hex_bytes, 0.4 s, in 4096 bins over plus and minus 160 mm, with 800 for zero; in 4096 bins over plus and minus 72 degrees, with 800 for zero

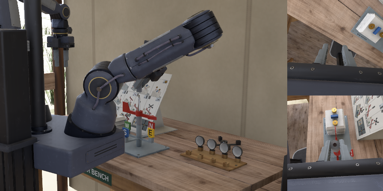R -16 274 1634, -48 71 52, 74 0 68, 20. L -358 218 1846, 0 100 0, 94 0 -35, 34. Base. Camera 533, 0 19 98, 100 0 0

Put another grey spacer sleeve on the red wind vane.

7D57F982E800800800FFF803803801800800800B1A800800800
